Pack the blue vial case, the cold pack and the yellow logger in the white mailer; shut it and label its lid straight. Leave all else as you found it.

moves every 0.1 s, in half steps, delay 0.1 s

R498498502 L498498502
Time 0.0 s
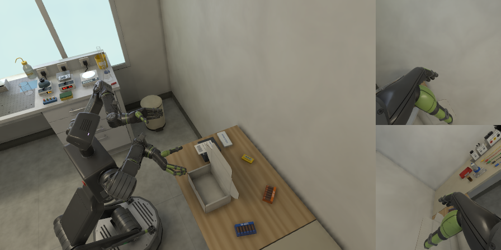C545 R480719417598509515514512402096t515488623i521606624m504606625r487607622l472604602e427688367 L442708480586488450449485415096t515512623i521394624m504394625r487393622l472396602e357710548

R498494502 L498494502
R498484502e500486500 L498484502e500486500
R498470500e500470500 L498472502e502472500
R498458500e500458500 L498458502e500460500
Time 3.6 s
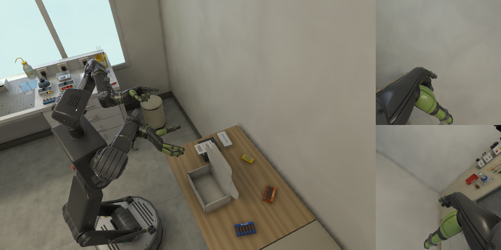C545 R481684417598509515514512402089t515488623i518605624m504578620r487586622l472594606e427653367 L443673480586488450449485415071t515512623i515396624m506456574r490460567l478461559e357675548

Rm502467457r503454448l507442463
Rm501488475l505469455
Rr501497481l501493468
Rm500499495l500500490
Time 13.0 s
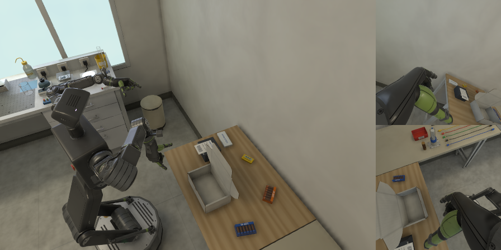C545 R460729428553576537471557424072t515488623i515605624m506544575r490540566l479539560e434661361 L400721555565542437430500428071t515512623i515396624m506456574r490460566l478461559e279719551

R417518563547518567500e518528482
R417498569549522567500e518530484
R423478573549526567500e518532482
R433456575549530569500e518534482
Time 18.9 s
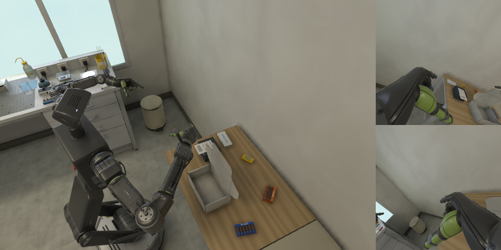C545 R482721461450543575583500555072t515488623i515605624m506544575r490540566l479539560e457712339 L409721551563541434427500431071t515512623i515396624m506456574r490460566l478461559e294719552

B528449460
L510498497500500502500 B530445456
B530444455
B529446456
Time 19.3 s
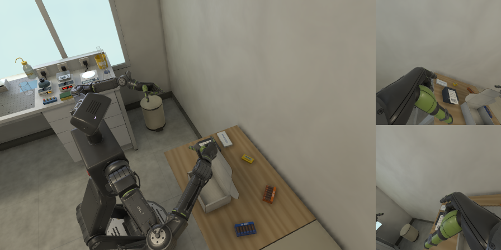C545 R506722438458542580589500546072t515488623i515605624m506544575r490540566l479539560e465712323 L444721536555542428421500439071t515512623i515396624m506456574r490460566l478461559e323719550

B527451460
B523457466
B518466473
B513477481
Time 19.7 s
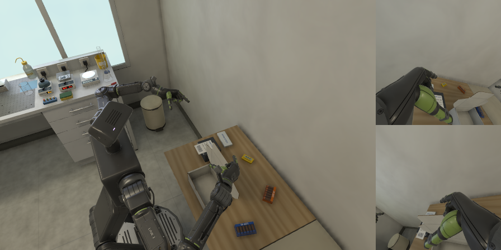C545 R530722407469542585594500534072t515488623i515605624m506544574r490540566l479539560e474712297 L481721512545543421413499450071t515512623i515396624m506456574r490460566l478461559e365720542

L488498508 B507490490
hold
hold
hold
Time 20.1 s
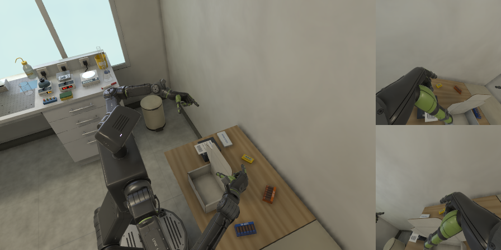C545 R532721402471542586595500532072t515488623i515605624m506544575r490540566l479539560e475711295 L487721508543542420412500452071t515512623i515396624m506456574r490460566l478461559e370719541

hold
hold
hold
hold
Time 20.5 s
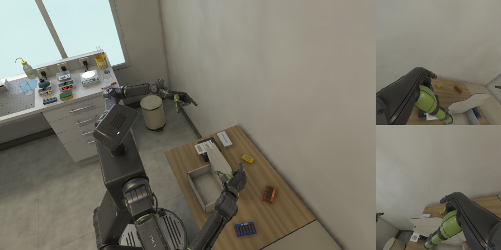C545 R532721402471542586595500532072t515488623i515605624m506544574r490540566l479539560e475712295 L486721509543542420412500452071t515512623i515396624m506456574r490460566l478461559e370720541

hold
hold
hold
hold
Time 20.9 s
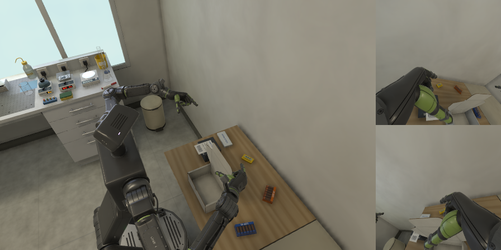C545 R533721402471542586595500532072t515488623i515605624m506544574r490540566l479539560e475712295 L486721508543542420412500452071t515512623i515396624m506456574r490460566l478461559e370720541

E512503
E539509
E572517
E596523
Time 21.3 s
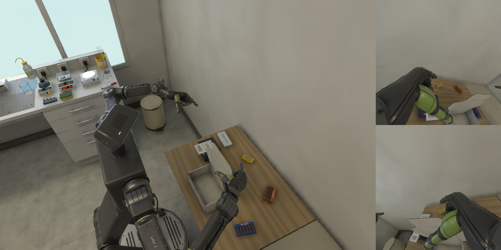C545 R533721402471542586595500532072t515488623i515605624m506544574r490540566l479539560e475712295 L486721508543542420412500452071t515512623i515396624m506456574r490460566l478461559e370720541

E601524
E583520
hold
hold
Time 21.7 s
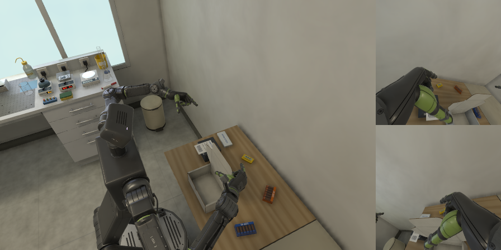C545 R533721402471542586595500532072t515488623i515605624m506544574r490540566l479539560e475712295 L486721508543542420412500452071t515512623i515396624m506456574r490460566l478461559e370720541

hold
hold
hold
hold
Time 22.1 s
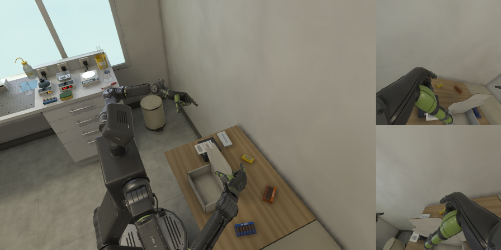C545 R533721402471542586595500532072t515488623i515605624m506544574r490540566l479539560e475712295 L486721508543542420412500452071t515512623i515396624m506456574r490460566l478461559e370720541

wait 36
R501512488500504500500t500506502i500488502
R506526477498512501500t500512502i500483502
R512534468497518503500t500511501
R516546461495522503500t500511500i500496500
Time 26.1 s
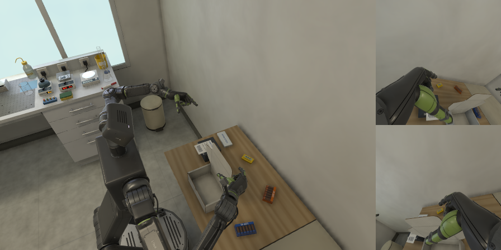C545 R534725399476543587596501526056t515496625i515591626m506544574r490540566l479539560e475725295 L486721509543542420412500452071t515512623i515396624m506456574r490460566l478461559e370720541

R520564451495530503500t500499500i500499500
R521572447495536505500t500510501i501486500m500500498r500500498l500500498
R521572449493538504500t500503500i500499500m500500499r499500500l501500500
R523568456493538504500t500500499m500500501r500500501
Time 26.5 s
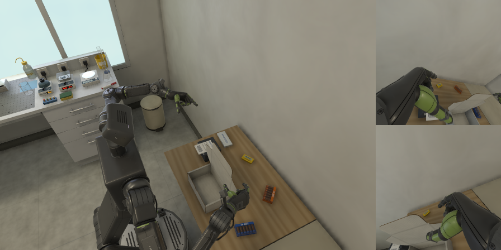C545 R540741388498546589600505500042t515506626i516582626m506544573r490540565l479539559e464745296 L486721508543542420412500452071t515512623i515396624m506456574r490460566l478461559e370720541

R522564462493538504500t500498499m500500501r500500501l500500501
R521560466492536506500t500503500i500494500
R518556467492536506500t499500500i500501500
R515552471492538506500t500507500i500494500m500500499
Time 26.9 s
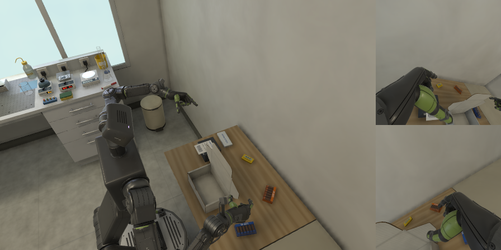C545 R545753381517551585597508476044t515505625i515584626m506544574r490540566l478539560e459751297 L486721508543542420412500452071t515512623i515396624m506456574r490460566l478461559e370720541

R514548475493538504500t500500499i500504500m501500500
R514546477491538504500m500500501
R509544480490536506500t500497500m500500501
R506540483492536506500
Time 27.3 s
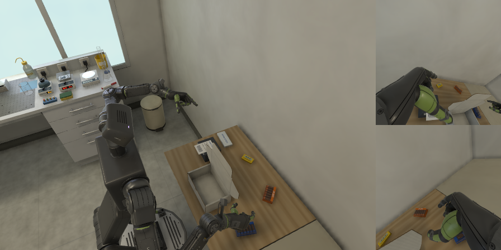C545 R548764375537556574586509450044t515506624i515587626m506544575r490540566l478539560e457760302 L486721508543542420412500452071t515512623i515396624m506456574r490460566l478461559e370720541

R503538486492538506500
R498538489492538506500
R494538490492538506500
R490538491490536506500
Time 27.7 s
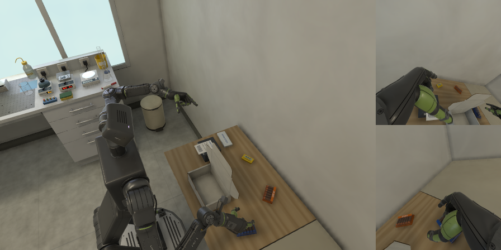C545 R549772372553562558568509428046t515505625i515588626m506544575r490540566l478539560e458769309 L486721508543542420412500452071t515512623i515396624m506456574r490460566l478461559e370720541

R485536494490536506500
R483536496492536506500e511534546
R478536497492538506500
R476536496490538506500
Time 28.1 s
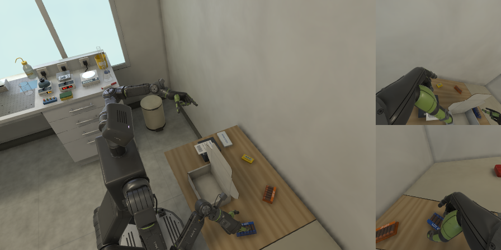C545 R546781370564568535543506410046t515505625i515588626m506544575r490540566l478539560e461779322 L486721509543542420412500452071t515512623i515396624m506456574r490460566l478461559e370720541

R474536496490536506500
R477532492491534504500
R480526489491532504500
R488516491495520503500e496518534
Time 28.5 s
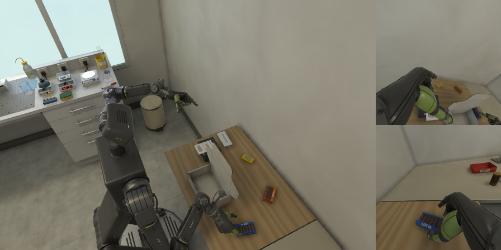C545 R542788368569571515521501402046t515505625i515588626m506544575r490540566l478539560e461784330 L486721509543542420412500452071t515512623i515396624m506456574r490460566l478461559e370720541

R495506497e494510517
R499502498500502500500
hold
hold
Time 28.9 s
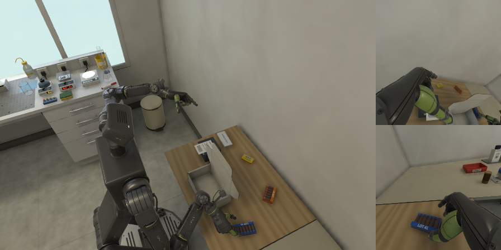C545 R541789367569572510514500401046t515505625i515588626m506544575r490540566l478539560e460786334 L486721509543542420412500452071t515512623i515396624m506456574r490460566l478461559e370720541

R508510500
R521526505
R531538508
R534544506t500502500
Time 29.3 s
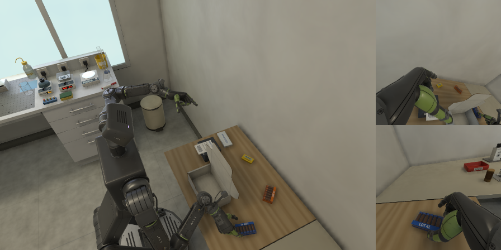C545 R544793368569572510514500401046t515505625i515588626m506544575r490540566l478539560e461787335 L486721509543542420412500452071t515512623i515396624m506456574r490460566l478461559e370720541

R532540506t500504500i500498500m500500499
R524532504t500501500i500501500e509498506
R518526500t500506500i500496500
R515520497t501517499i501484499m500500497r500500497l501501498
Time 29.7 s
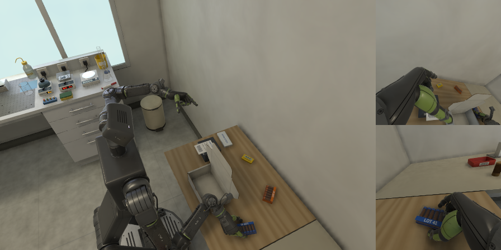C545 R550801370569572510514500401043t515508625i515588626m506544574r490540566l478539560e462787338 L486721509543542420412500452071t515512623i515396624m506456574r490460566l478461559e370720541

R508514500t502527496i502473496m500500497l501500497
Rt501525495i502476495m500500497r500500497l501500497
R504514501t501526494i502475495m500500497r500500497l501500497
R502512500t502530493i503472494r500500497
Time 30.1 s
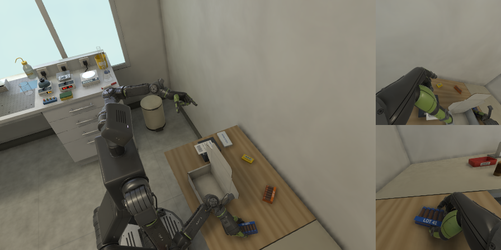C545 R552802370569572509514499401031t516516624i515579625m506544571r490540563l479539557e463787339 L485721509543542420412500452071t515512623i515396624m506456574r490460566l478461559e370720541

R502502500m501500497r500500497l500500498
R500490500m501500497r500500497l500500498
R500472498
R499460498i502472493m500500497r500501497l500501498
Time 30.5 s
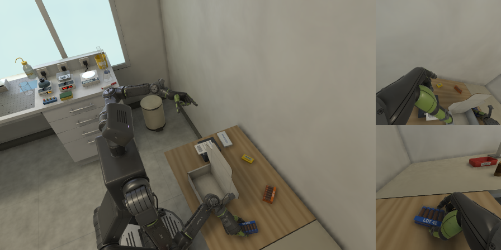C545 R552801370568572510515499401031t516516625i516579626m506545567r490540559l479539554e463787339 L486721509543542420412500452071t515512623i515396624m506456574r490460566l478461559e370720541

R499472498
R498488500m500500497
Rm500500497r499501499l500501499
R499498498
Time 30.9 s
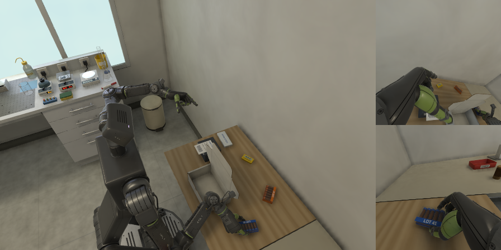C545 R552796370569572510515500401031t515516625i515579625m506545564r490541557l479540552e465787339 L486721509543542420412500452071t515512623i515396624m506456574r490460566l478461559e370720541

hold
Rr500502499l500501499
R497498495
R497496495
hold
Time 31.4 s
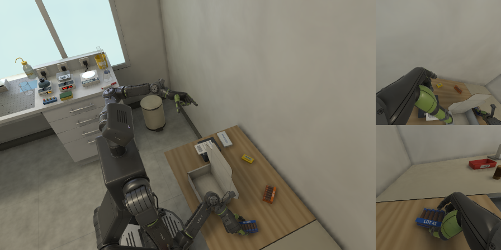C545 R552796370569572510515500401031t515516625i515579625m506545562r490543556l478542551e465787339 L486721509543542420412500452071t515512623i515396624m506456574r490460566l478461559e370720541

hold
R496492493501486502500e495490470
R493486488501472504500e487480443
R492482482501466504500e484474432
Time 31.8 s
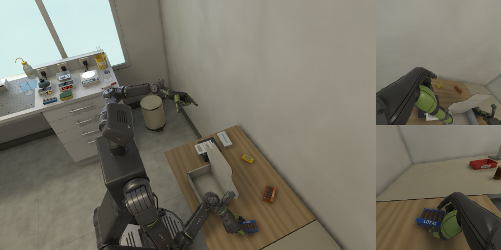C545 R552796370568572513518500402031t515516625i515579625m506545562r490543556l478542551e464786337 L486721509543542420412500452071t515512623i515396624m506456574r490460566l478461559e370720541

R494482482501464504500e482468432
R496482483499462504500e482464430
R496480483499464504500e484458430
R491480486499464504500e483454434
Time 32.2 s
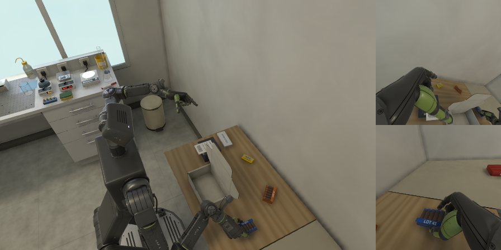C545 R550793367559575530543501410031t515516625i515579625m506545562r490543556l478542551e461779322 L486721508543542420412500452071t515512623i515396624m506456574r490460566l478461559e370720541

R490478489499464504500e483448436
R487478493499464504500e484446440
R483478496499464504500e485444445
R479478501499464504500e486444449
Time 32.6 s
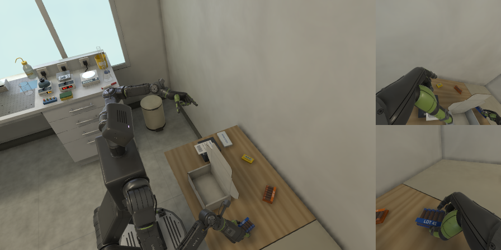C545 R547788365545577545568503427031t515516625i515579625m506545562r490543556l478542551e456765306 L486721508543542420412500452071t515512623i515396624m506456574r490460566l478461559e370720541

R475476508499464504500e488446456
R474476514499464504500e491448463
R471478518499464504500e492450467
R470478523498464501500e494452472
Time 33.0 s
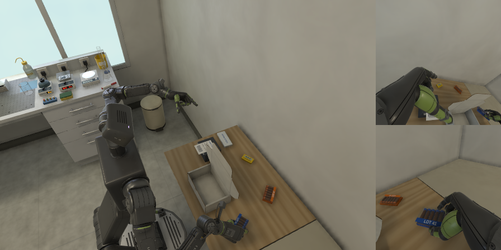C545 R542785367531579554583505445031t515516625i515579625m506545562r490543556l478542551e455757299 L486721508543542420412500452071t515512623i515396624m506456574r490460566l478461559e370720541

R466478531498464501500
R464476537500464502500
R464478539500464502500
R464478545498464501500
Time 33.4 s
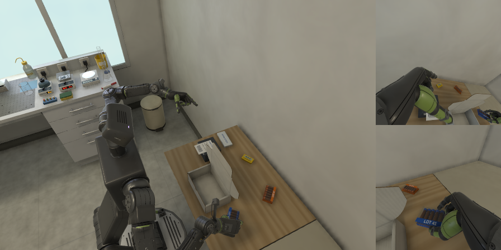C545 R533780374512580559596506472031t515516625i515579625m506545562r490543556l478542551e455746294 L486721508543542420412500452071t515512623i515396624m506456574r490460566l478461559e370720541

R465478551498464500500
R465480559500462500500e542454498
R468482564500464500500e554442499
R475488554498474500500e553444503
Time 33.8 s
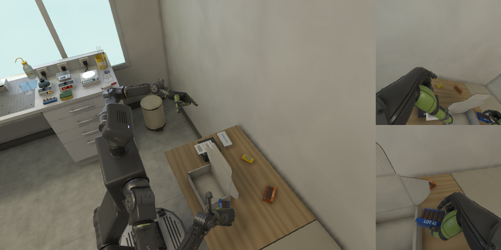C545 R526776384497580560600506496031t515516625i515579625m506545562r490543556l478542551e460739293 L486721508543542420412500452071t515512623i515396624m506456574r490460566l478461559e370720541

R484494541500482498500
R487496536500486498500e540456506
R486496532500488498500e533478510
R487496530500488498500e519518513
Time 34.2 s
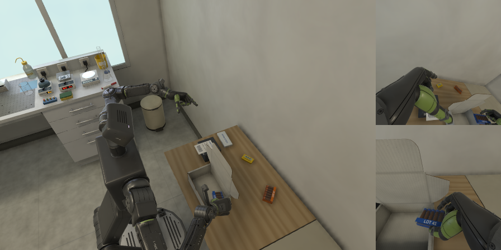C545 R521775394488581558599506512031t515516625i515579625m506545562r490543556l478542551e471728294 L486721508543542420412500452071t515512623i515396624m506456574r490460566l478461559e370720541

R485500544500484498500t501529492e514584528
R479504569500480498500e523624551
R472510590501476496500e534626572
R472516598499476494500
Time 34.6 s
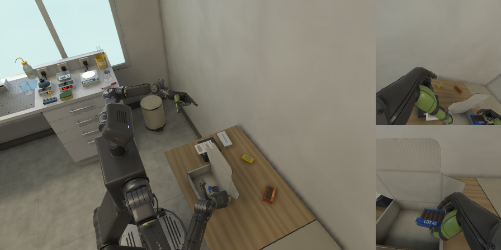C545 R518775404483581556597504524030t514516624i515579625m506545562r490543556l478542551e475743300 L486721508543542420412500452071t515512623i515396624m506456574r490460566l478461559e370720541

R473526592499480494500
R476540581499486496500
R482556555499490498500
R490570524500496498500
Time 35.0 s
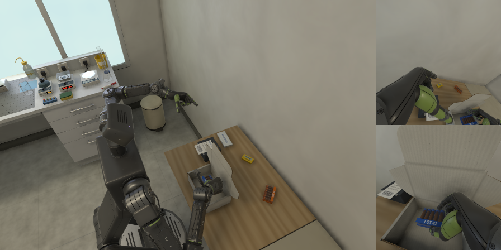C545 R512781424477582553592501538030t514516624i515579625m506545562r490543556l478542551e481763317 L486721509543542420412500452071t515512623i515396624m506456574r490460566l478461559e370720541

R497576503
R499568496
R501554496
R500538498
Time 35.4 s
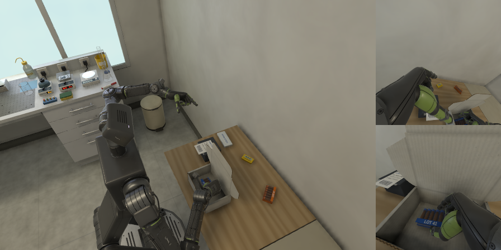C545 R511797428477582552592500540030t514516624i515579625m506545562r490543556l478542551e476770320 L486721509543542420412500452071t515512623i515396624m506456574r490460566l478461559e370720541

R499522498t502516498i502484498
R499512498t500502500i500499500
Rt499498500i499502500
R498508500t498497500i499504500
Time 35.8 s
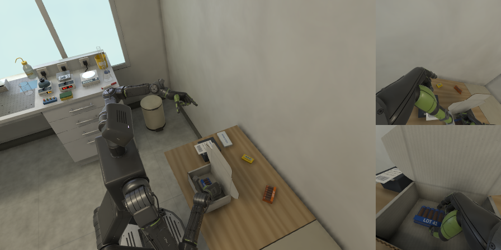C545 R511801428477582553592499540032t516515624i516579625m506545562r490543556l478542551e475771320 L486721508543542420412500452071t515512623i515396624m506456574r490460566l478461559e370720541

Rt499492500i500507500m500499502r500499502l500499501
Ri500506500m500499506r500498504l500499503
Ri500501500m500498507r500496506l501497504
Rm500499507r500498507l501498505
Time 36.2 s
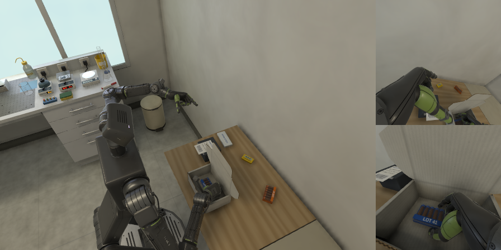C545 R511802428477582552592500540041t515509624i515586626m506544565r490542558l478541552e474771320 L486721509543542420412500452071t515512623i515396624m506456574r490460566l478461559e370720541

R499488498t501500500m500501506r500500504l500499502 L506508501502502500500t500489501i500512501
R499470498t501502500m500501504r500501504l500500502 L523528508506502501500
R500446500t500502500r500500502l500500502 L540550512507504504500t500487501i500511500
R500428500m500500501r500500502 L553566517509506504500t500489501i500507501m500500499r500500499
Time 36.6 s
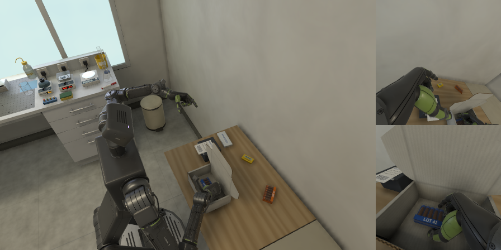C545 R511800428477582553592500540042t515507624i515585626m506543573r490540564l478539556e475771320 L488724510542544421412500453057t515504624i515407626m506456574r490460566l478461559e374727542

R500420492502500500500l501500502 L561576519511508505500t500496500i500501500m500501500r499500500
R502422476503504503500 L561578519513508505500t500490500i500511500m500500499r500500499l500500499
R507438452505510505500l501500502 L560576517513508505500t500501499i500497499m500500501r500500501l501500500
R513464423506516508500l500500501e481430425 L560574517514506503500t500503500i500496500r501500500
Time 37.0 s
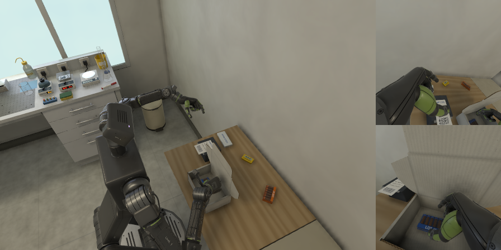C545 R511784426477581554592500538041t515508624i515585626m506543574r490540566l479539559e480766319 L501740514536551422409500458044t515494625i515413626m506457574r490460566l478461559e389742541

R519482406504520509500 L559576519514506503500l500500501
R526484403500522508500 L559574519513506505500
R527484416498520508500 L553568517513506505500r499500500
R521488437497516503500 L542552514510504502500
